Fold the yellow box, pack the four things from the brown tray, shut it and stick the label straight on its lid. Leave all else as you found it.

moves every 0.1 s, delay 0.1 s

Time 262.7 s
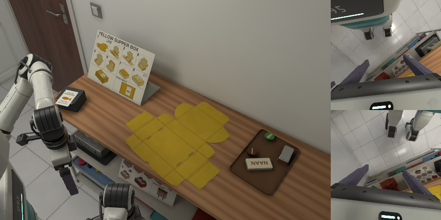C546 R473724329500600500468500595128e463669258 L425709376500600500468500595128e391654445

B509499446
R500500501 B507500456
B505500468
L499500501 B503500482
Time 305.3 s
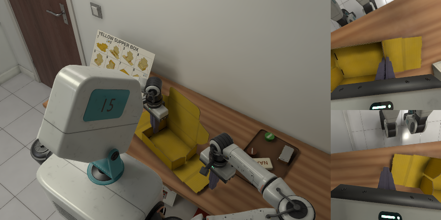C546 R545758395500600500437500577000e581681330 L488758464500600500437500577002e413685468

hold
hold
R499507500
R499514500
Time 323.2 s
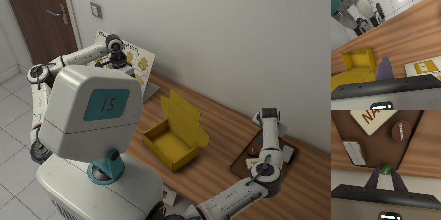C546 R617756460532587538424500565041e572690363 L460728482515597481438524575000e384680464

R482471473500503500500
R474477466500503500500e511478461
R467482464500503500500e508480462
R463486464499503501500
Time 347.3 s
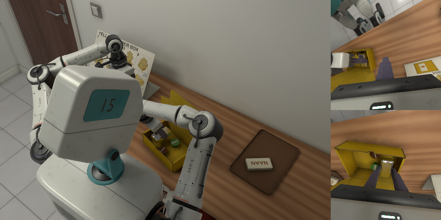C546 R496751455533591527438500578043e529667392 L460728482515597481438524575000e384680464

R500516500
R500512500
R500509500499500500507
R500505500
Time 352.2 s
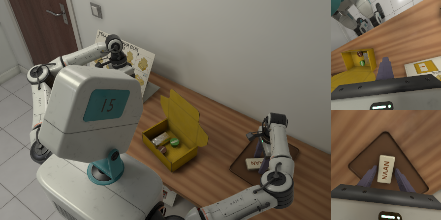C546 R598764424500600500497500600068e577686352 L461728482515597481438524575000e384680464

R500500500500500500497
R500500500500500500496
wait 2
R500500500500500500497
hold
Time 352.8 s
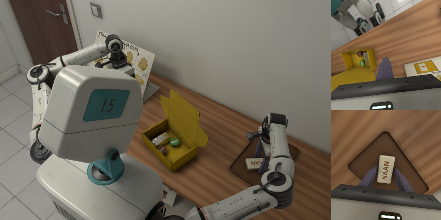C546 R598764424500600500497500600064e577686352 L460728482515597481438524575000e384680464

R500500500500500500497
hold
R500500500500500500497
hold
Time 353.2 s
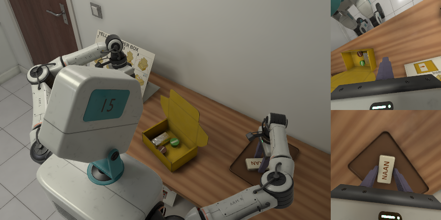C546 R598764424500600500497500600058e577686352 L460728482515597481438524575000e384680464

R500500500500500500497
hold
R500500500500500500497
hold
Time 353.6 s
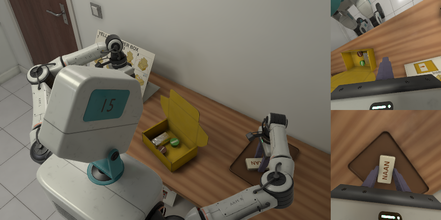C546 R598764424500600500497500600052e577686352 L460728482515597481438524575000e384680464

R500500500500500500497
hold
hold
hold
R500487500
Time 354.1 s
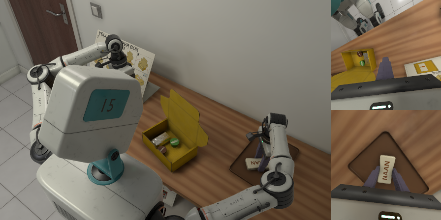C546 R598764424500600500497500600047e577686352 L460728482515597481438524575000e384680464

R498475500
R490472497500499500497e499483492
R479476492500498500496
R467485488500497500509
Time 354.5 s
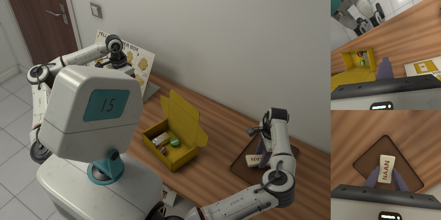C546 R596755423500600500497500600047e577681351 L460728482515597481438524575000e384680464

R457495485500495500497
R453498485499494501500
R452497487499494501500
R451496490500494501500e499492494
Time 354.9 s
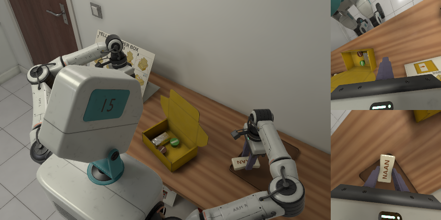C546 R579751417501600500490500599045e578677342 L461728482515597481438524575000e384680464

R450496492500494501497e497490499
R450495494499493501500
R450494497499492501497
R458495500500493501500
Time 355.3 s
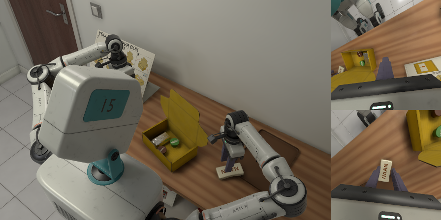C546 R557749413501600500480500598044e577673341 L460728482515597481438524575000e384680464

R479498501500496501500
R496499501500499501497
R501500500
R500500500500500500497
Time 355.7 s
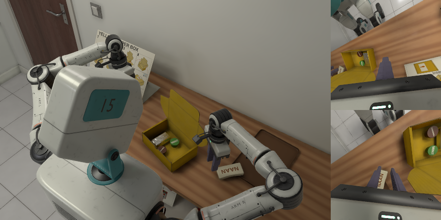C546 R546748413501600500473500596036e576671344 L461728482515597481438524575000e384680464

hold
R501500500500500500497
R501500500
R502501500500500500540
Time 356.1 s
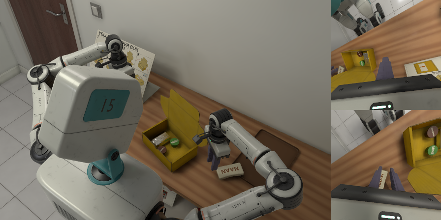C546 R546748413501600500473500596030e576671344 L460728482515597481438524575000e384680464

R513503500500502498540
R525506500501504496540
R530508501501505495540
R531508501501505494525
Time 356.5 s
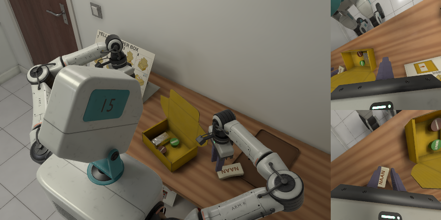C546 R551749413504600501476500597046e576672343 L460728482515597481438524575000e384680464

R529507500501504495500
R523505500501504496500
R513503500
R505501501
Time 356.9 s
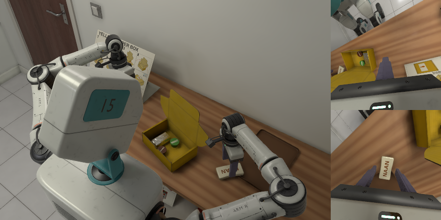C546 R564752413511599502483500599071e578674341 L461728482515597482438524575000e384680464

R501500501500500499500
hold
hold
R500501500
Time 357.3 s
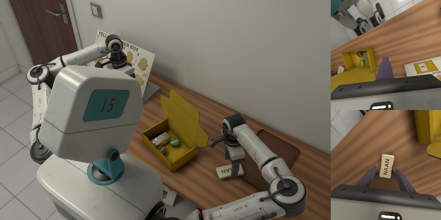C546 R565752414512599502484500599071e578674341 L460728482515597481438524575000e384680464

R500506500
R500513500
R500515500
R500513500e500502502
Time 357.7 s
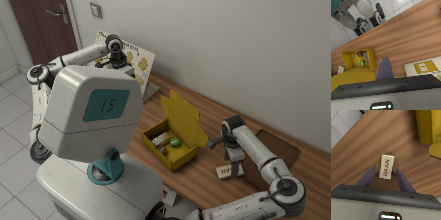C546 R565755414512599502484500599071e578675341 L460728482515597481438524575000e384680464

R499511500
R500510500
hold
hold
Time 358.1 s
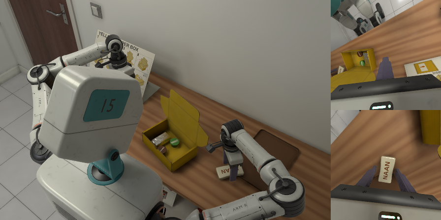C546 R565761414512599502484500599071e578677342 L460728482515597481438524575000e384680464

R500500500500500500497
R500500500500500500496
hold
hold
R500500500500500500497
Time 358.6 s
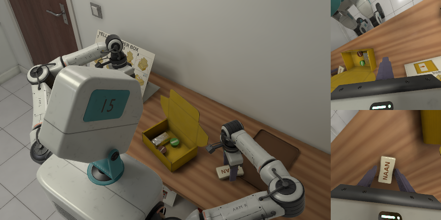C546 R565761414512599502484500599067e578677342 L460728482515597481438524575000e384680464

hold
R500500500500500500497
hold
R500500500500500500497
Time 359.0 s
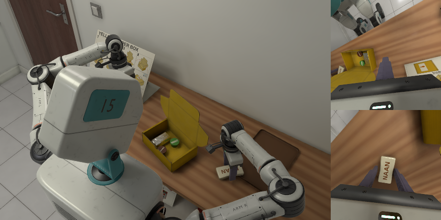C546 R565761414512599502484500599061e578677342 L460728482515597481438524575000e384680464

hold
R500500500500500500497
hold
R500500500500500500497
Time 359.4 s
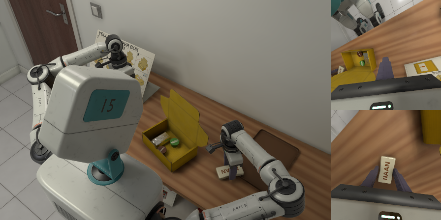C546 R565761414512599502484500599055e578677342 L460728482515597481438524575000e384680464

hold
R500500500500500500497
hold
R500500500500500500497
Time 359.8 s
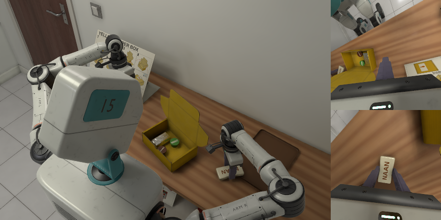C546 R565761414512599502484500599049e578677342 L460728482515597481438524575000e384680464

hold
R500500500500500500497
hold
hold
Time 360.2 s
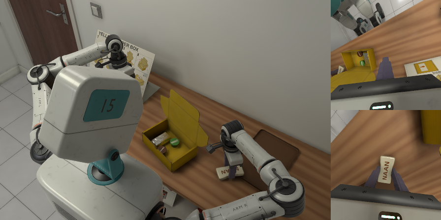C546 R565761414512599502484500599044e578677342 L460728482515597481438524575000e384680464

hold
R500488500
R498475500500499500500
R489471498500497501500
R478474495499494502500
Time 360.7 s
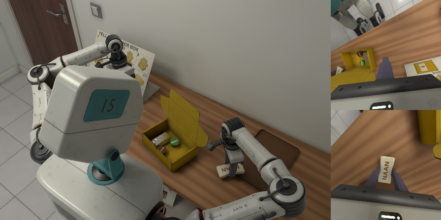C546 R565756414512599502483500599044e578675341 L461728482515597481438524575000e384680464

R465480494499489502500
R455487494498486503500e495489507
R451488497498485504500e492488513
R450486502498484504500e491489518
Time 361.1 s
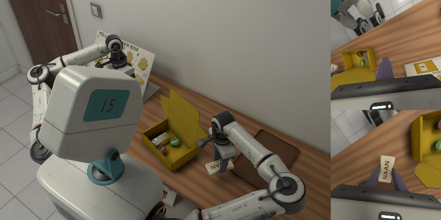C546 R550747411508600502468501595044e576670342 L461728482515597481438524575000e384680464

R452484510498485504500e488490526
R455485518499486504500e484491532
R459491527499488503500e480494537
R463496533499491502500e477498541
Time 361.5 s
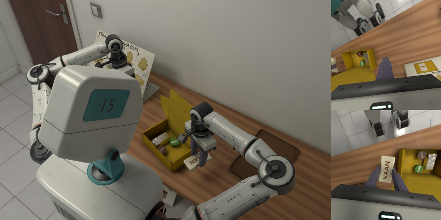C546 R529740415503600501447501585044e570666353 L460728482515597482438524575000e384680464

R468504538500494502500e476503541
R474511537500496502500
R483516527
R492518515501499500500
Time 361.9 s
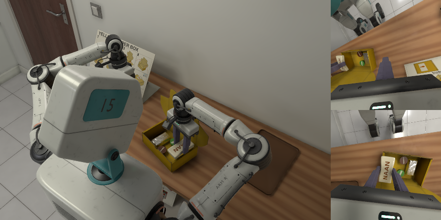C546 R514741430500600499438501579044e559667371 L460728482515597482438524575000e384680464

R498513506
R500505502
hold
hold
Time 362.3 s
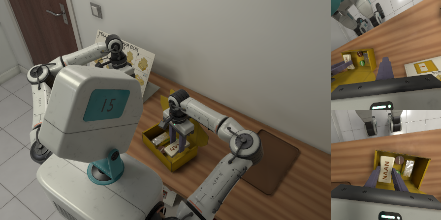C546 R512747434500600500437500578044e557669375 L461728482515597482438524575000e384680464

R499510501500501500500
R498521503500502500500
R499526502
R500526501
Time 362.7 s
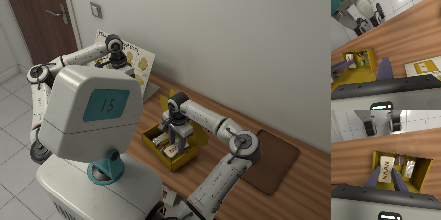C546 R511751435500600500439500579044e557672377 L460728482515597481438524575000e384680464

R500522500
R500517500
R500512500
R499509500501500500512
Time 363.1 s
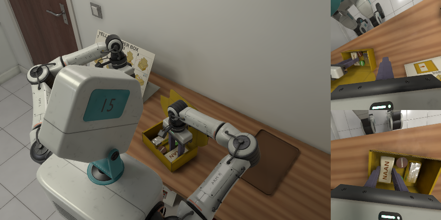C546 R511761435500600500439500579044e557677378 L460728482515597481438524575000e384680464

R500506499
R500503499
hold
hold
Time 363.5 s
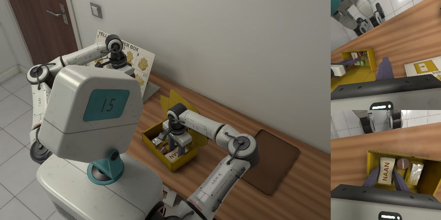C546 R511764435500600501439500579056e557678379 L460728482515597481438524575000e384680464

hold
R500490500e499492498 L513492496498498498500
R500479500e499487496 L527484492496495496500
R501471500e499486495 L536477488496493494500
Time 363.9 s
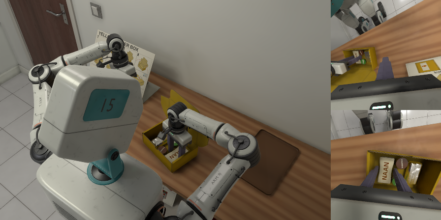C546 R511761435500600501439500579056e557677378 L464725481518596480437527573000e385680464

R500466500500500500540e498485495 L540473485495492493500
R493467499501500498540e494482497 L541471482494492492500
R484472497503500496540e489480500 L541470481494492492500
R472485495505500493540e480479506 L540470480494491492500
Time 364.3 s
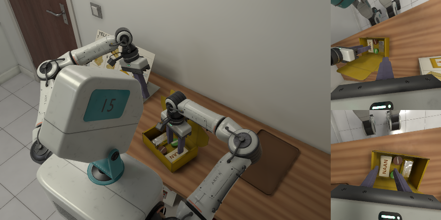C546 R509747435502600502439500579056e556669376 L482713474531592475432539562000e394676465

R464497494507500491540 L541471480493491492500
R466502494506500491533 L541473481493491492500
R475502495505500494500 L543475481494492492500
R487501498503500497500 L546478482495492492500
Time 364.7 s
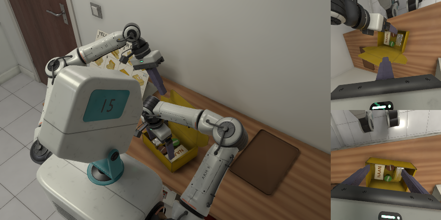C546 R495745432515598511439500579118e545661380 L501701466545585472430553548000e403672465

R496501499 L546482483495492492500e522493497
R500500500 L539487488495494494500e519494496
R500500500 L529492492497496495500
L516496496498497497500
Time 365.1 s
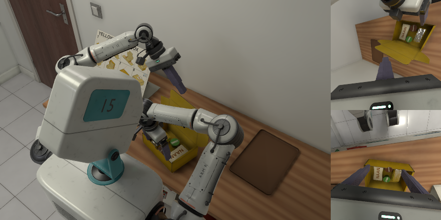C546 R493745432517598513439500579118e542660382 L519693459555578471431563537000e413669463

L506499499
hold
L500500500
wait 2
R500507500
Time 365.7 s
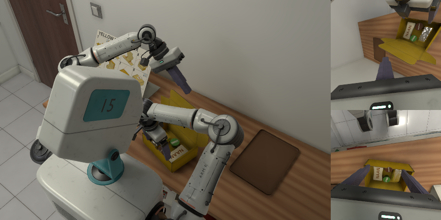C546 R493745432516598513439500579118e542660382 L522693459557577471432564534000e415669463

R500513500 L499501500
R500515499 L499505499
R500514499499500500500 L498510498
R500513499 L496511498500501500500
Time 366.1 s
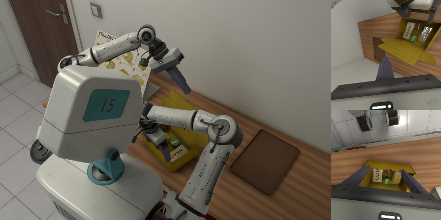C546 R493749432517598513439500579118e542661383 L522693458557577471432564535000e415669463

L496511498
L495510497
L492509495500500500500
L489508493
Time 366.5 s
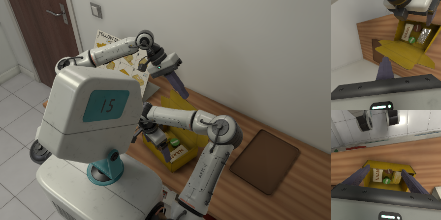C546 R493749432517598513439500579118e541661383 L520698457557577471432564535000e411672465

L486511490
L482520488
L480531486
L484543489e479511502
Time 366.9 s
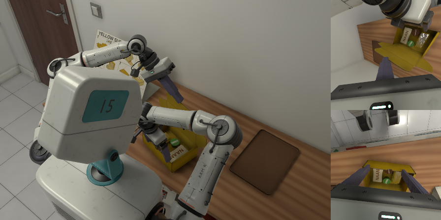C546 R493749432517598514439500579118e541661383 L513699452559575471434566535000e403674466

L490554494e488515503
L500546501e497517504
L504530504e502511503
L504518504e502504501
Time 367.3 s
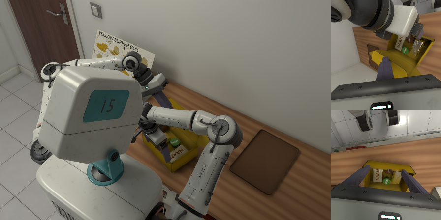C546 R493749432517598513439500579118e541661383 L509716448558576470433565535000e396680467

hold
L501503502
hold
L499500501
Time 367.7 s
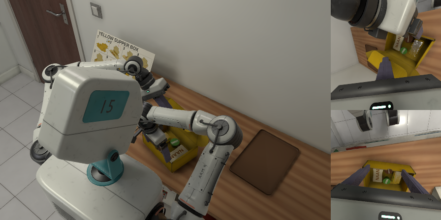C546 R493749432517598513439500579118e541662383 L510720449558576470432565535000e397681467

L494488497
L488475494
L486465499500501501500
L485463508499503503500
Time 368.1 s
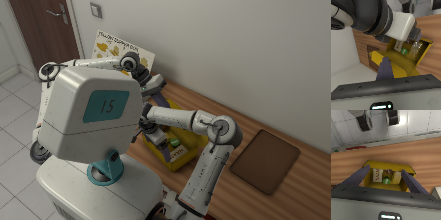C546 R493749432517598513439500579118e541662383 L506712446557577471432564536000e395679466

L478478524499507507500
L470498537498511509500e507499501
L467508543497512510500e510501502
L469511545498511510500e516501502
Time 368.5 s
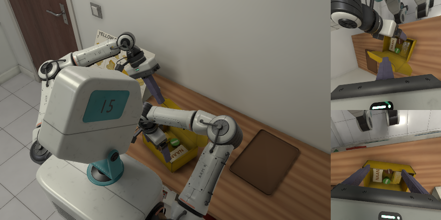C546 R493749432517598513439500579118e541661383 L494704458545581463431558542000e395676465

L480518546499508507500e520505503
L492525548499504504500e524507503
L500530548
L504532545501500501500
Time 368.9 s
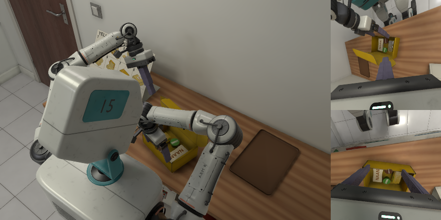C546 R493749432517598513439500579118e541661383 L487712478534583456431554548000e403678467

L509535532
L514536517
L514533508
L512527504
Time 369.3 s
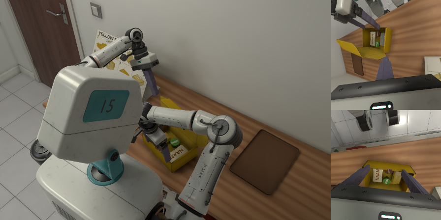C546 R493749432517598513439500579118e541661383 L491726489534584457430553548000e415683467

L508516502
L504507501
hold
hold
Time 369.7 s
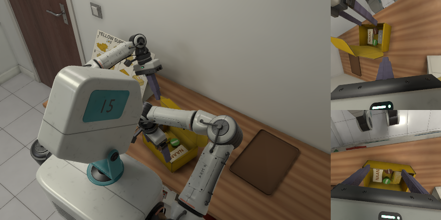C546 R493749432517598513439500579118e541661383 L493732490534584457430553548000e417687468

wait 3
L501502502
L501502503
hold
hold
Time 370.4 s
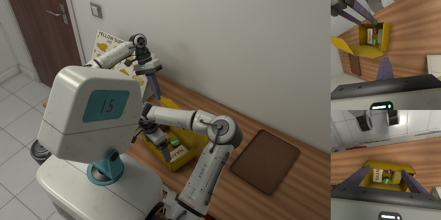C546 R493749432517598513439500579118e541661383 L493732490534584457430553548000e417687468

hold
L501501494
R501513499 L502501488
L498501486
L493501484
